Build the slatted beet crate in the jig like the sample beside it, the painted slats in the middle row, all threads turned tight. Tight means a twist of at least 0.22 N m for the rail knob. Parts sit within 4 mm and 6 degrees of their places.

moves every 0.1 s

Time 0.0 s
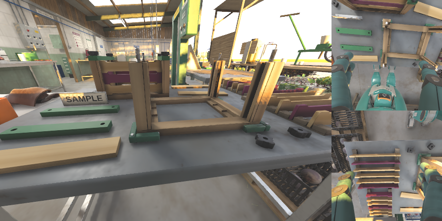C525 R609480307500600500401500485126t500425646i512574647m488574647e639442240 L489458329500600500599500515126t500575645i512426647m488426647e432414282 E491525

hold
R500498500 L500497500
R500492500e502502503 L500491499e499499503
R500484499e503498504 L500483499501500500500e499495504
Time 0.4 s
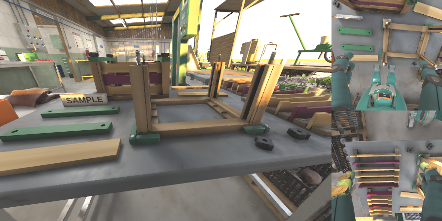C525 R609479307500600500401500484126t500425646i512574647m488574647e639445241 L489457328500600500599500515126t500575645i512426647m488426647e432417282 E491525

R499478500501500501500e502491504 L500476499e501489502
R500474500e501488504 L500472499e504486500
R500475500e500484503 L500474499501500500500e504484499
R500479499e500482501 L501479499e503484498
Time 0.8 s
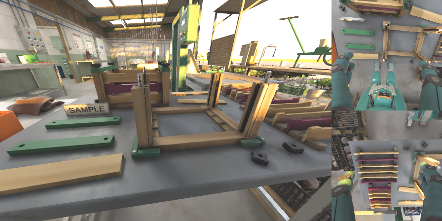C525 R609478305500600501401500485126t500425646i512574647m488574647e639449241 L489455327500600501599500515126t500575645i512426647m488426647e433420281 E491525

R500480499501500500500e500481499 L500480499e504483497
R499481500e500479497 L500480500e504482496
R499481500e500477498 L500480500e505482495
R500479500e499473497 L501478499e506480494
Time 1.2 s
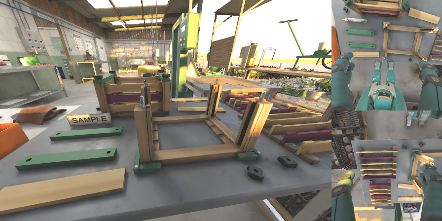C525 R609479304500600502401500485126t500425646i512574647m488574647e640450239 L489456325500600501599500515126t500575645i512426647m488426647e435423278 E491525

R500479500e498469495 L500479500e507480492
R499483500e498470495 L500483500e507483492
R499486500499499500500e497469495 L500487501e509486492
R499488502499499500500e495462493 L500490502e511487491
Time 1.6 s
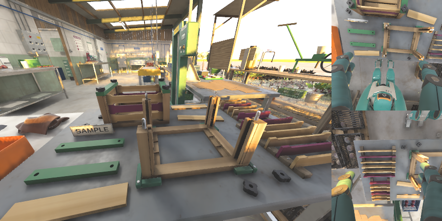C525 R609483302500600501401500484126t500425646i512574647m488574647e639449236 L489461324500600501599500515126t500575645i512426647m488426647e439427273 E491525

R500497502498500500500e494466494 L499500504499500500500e510495494
R500503502 L499506504498500500500e506503500
R500505501
hold
